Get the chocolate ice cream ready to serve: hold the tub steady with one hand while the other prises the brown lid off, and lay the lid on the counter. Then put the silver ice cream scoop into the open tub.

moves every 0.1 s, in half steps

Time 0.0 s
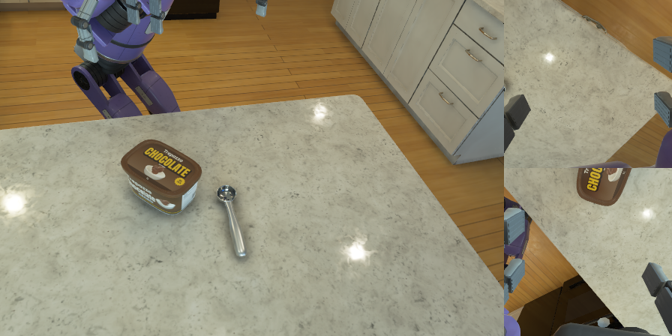C549 R450596409500600500453500412128e379567442 L524602476500600500548500588128e542563555

hold
R505516497 L499508494501498506500
R512540490500502500500 L498520486500494514500
R521564481 L498532475501490522500
R526582476500502500500 L497542467502488529500
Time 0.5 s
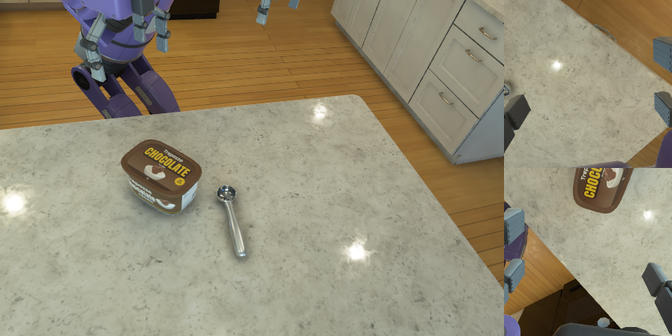C549 R453607406500600500452500412128e379568440 L523607472487599500542505590128e544567553

R528592476500504500500 L496546463501488531500
R528594476 L494546463501488533500
R528594476500502498500 L493546465501486533500
R530594476500504498500 L495546465501486533500
R528592474 L496546463501486533500e515548480
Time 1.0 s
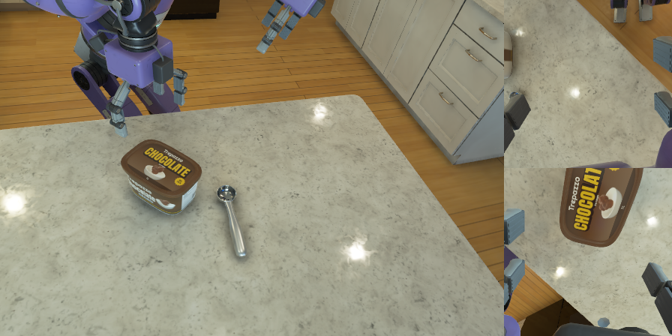C549 R461633400500600501449501414128e383573432 L522619462458591498527515595128e550581546

R526588476498502500500 L496546463501486533500
R523572481498502500500 L495544465501486533500
R516552486 L495542467501488531500
R509530491 L496536473500490524500
R503512496 L495526479499492518500
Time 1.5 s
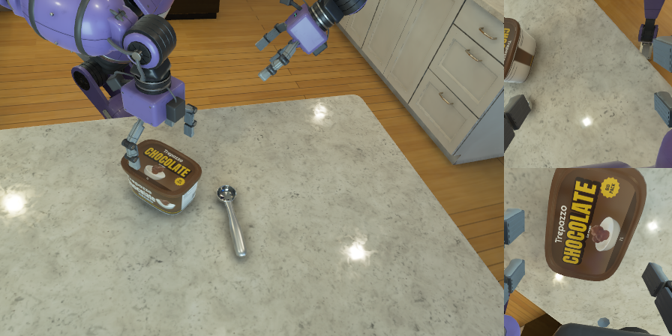C549 R466648395499600500448500415128e387578426 L521631453435576494512518598128e553595540

L498514489500496512500
L498506498
hold
L500500500
R500500500
R500514500
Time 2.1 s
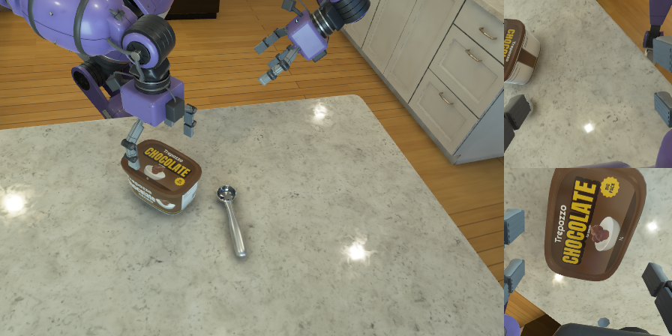C549 R465648395500600500448500415128e387578426 L521632452433574493510519598128e553598539

R500534500
R500548500
R500552500
R500548500
R500542500
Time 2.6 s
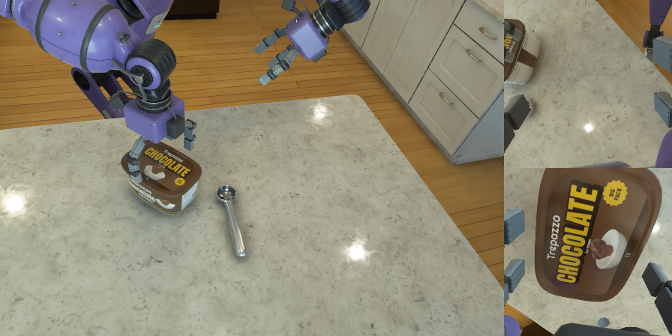C549 R465660396500600500448500415128e389579425 L521632452433574493510519598128e553598539

R500528500
hold
hold
R500500500500500500472
R500500500
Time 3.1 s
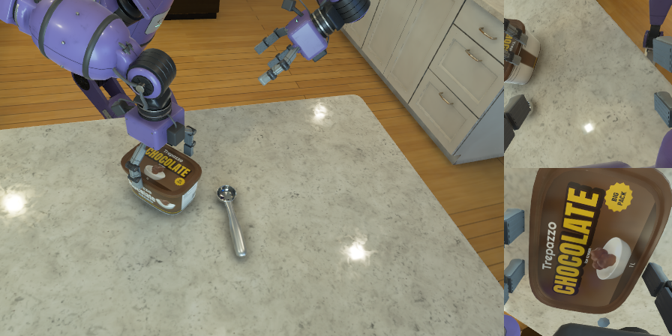C549 R465664396500600500448500415128e389580424 L521632452433574493510519598128e553598539

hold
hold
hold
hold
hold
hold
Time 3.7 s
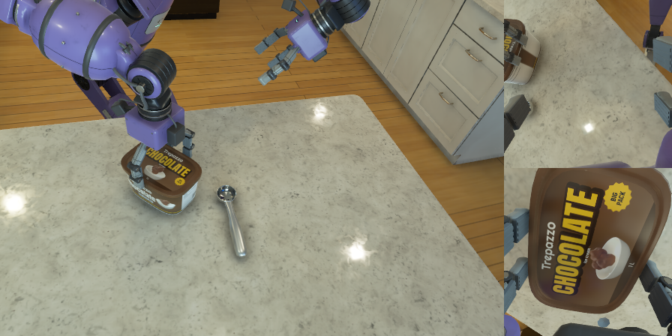C549 R465664395500600500448500415119e389580424 L521632452433574493510519598128e553598539

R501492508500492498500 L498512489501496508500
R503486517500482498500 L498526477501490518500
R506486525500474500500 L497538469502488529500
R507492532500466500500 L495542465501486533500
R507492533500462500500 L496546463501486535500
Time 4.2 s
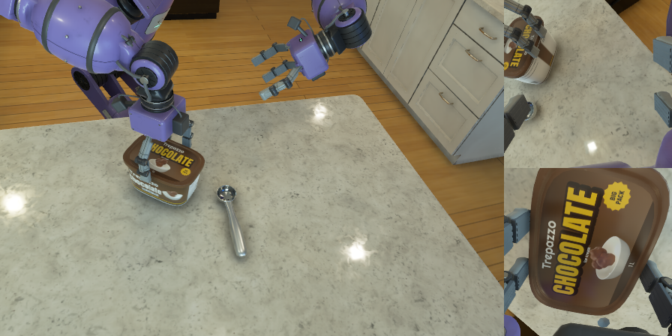C549 R466662401500600500465500406120e388579425 L520639446421560488499518598128e554609536

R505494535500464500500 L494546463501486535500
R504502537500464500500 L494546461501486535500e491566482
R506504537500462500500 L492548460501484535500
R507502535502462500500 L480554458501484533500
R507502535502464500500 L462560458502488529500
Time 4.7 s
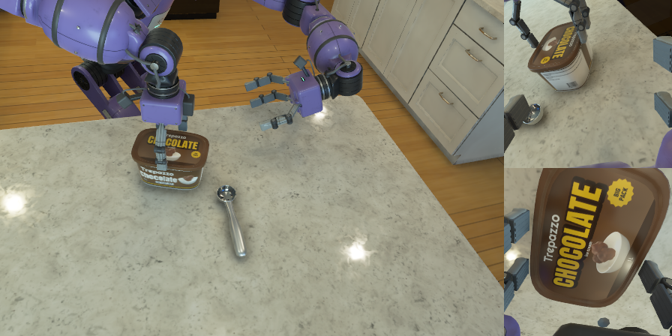C549 R468662410500600499501499400121e387579425 L517653435408532477480513597128e551629530

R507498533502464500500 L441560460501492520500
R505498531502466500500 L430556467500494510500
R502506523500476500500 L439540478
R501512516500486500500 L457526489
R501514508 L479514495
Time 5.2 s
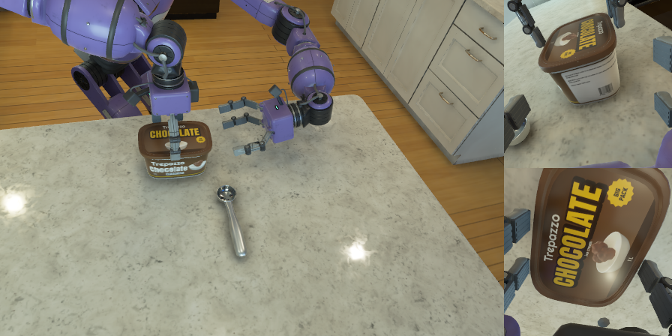C549 R469661417500600500527500404120e387580425 L502665427406523473475510596128e546641526

R501514504502498500500
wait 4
L502500498
hold
L502500498
hold
hold
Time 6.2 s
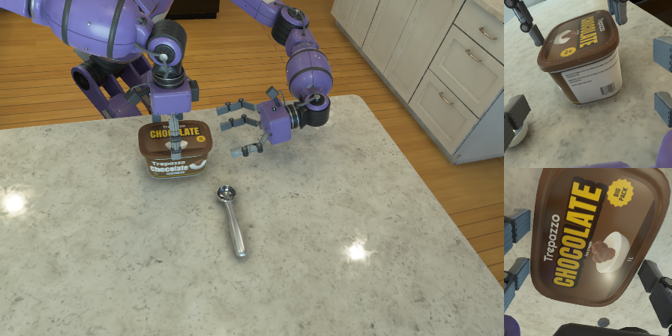C549 R469661417500600499528499404120e388580425 L501666427407523473475510596128e546641526

R499518504502500500510 L485514492500502502500
L470526483500506502500
L459532479500508500500
L455526479500506498500
R500512500 L454518483
